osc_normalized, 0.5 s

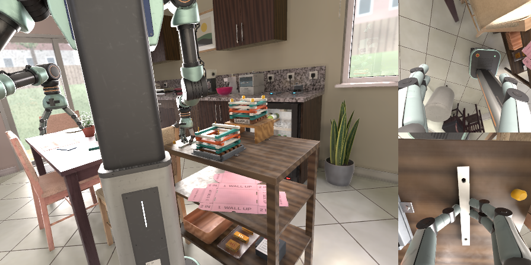R 410 -269 17, 0 0 -100, 83 56 0, 13, tips 0 -15 145, 12 15 147, -12 15 147. L 260 300 220, 0 0 -100, 0 -100 0, 126, tips 0 75 145, 12 -74 147, -12 -74 147. Base. Camera -769 -44 385, 94 -24 -26, -27 -96 -9

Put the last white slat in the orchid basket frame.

[-0.016, -0.004, 0.331, -0.001, 0.001, 0.225, 0.99, 0.000, 0.000, 0.000, 0.000, 0.000, 0.000, 0.000, -0.007, -0.005, 0.002, 0.000, 0.000, 0.000, 0.000, 0.000, -1.00, 0.000, 0.000, 0.000, 0.000, 0.000, 0.000, 0.000, 0.000, 0.000, 0.000, 0.000, 0.000]
